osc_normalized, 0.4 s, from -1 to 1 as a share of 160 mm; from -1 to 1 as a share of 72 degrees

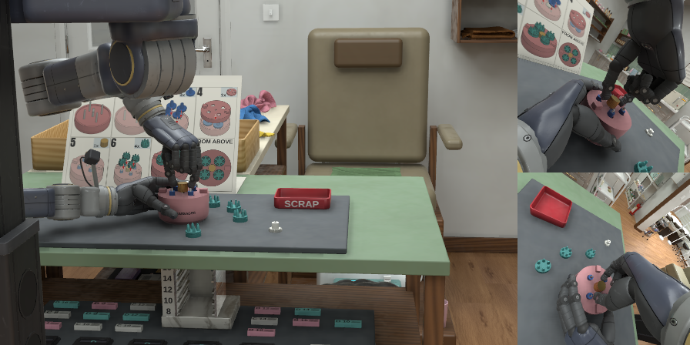R 541 -148 93, 0 0 -100, -35 -94 0, 14, tips 15 27 125, 15 68 125, 7 43 74, -10 40 66, -21 39 59. L 537 -148 51, -12 -96 -25, -97 17 -19, 96, tips 14 11 123, 21 -111 121, 4 -105 126, -12 -103 123, -28 -101 104. Base. Camera -1136 -505 485, 97 12 -22, 12 -99 -1

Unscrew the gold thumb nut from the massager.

[0.000, 0.000, 0.000, 0.000, 0.000, 0.000, 1.00, 0.000, 0.052, -0.011, 0.003, -0.046, -0.010, 0.000, 0.000, -0.007, 0.000, 0.000, 0.000, 0.000, 0.000, 0.000, 0.000, 0.000, 0.000, 0.000, 0.000, 0.000, -0.84, 0.000, 0.000, 0.000, 0.000, 0.000, 0.000, 0.000, 0.000, 0.000, 0.000, 0.000, 0.000, 0.000, 0.000, 0.000, 0.000, 0.000, 0.000]
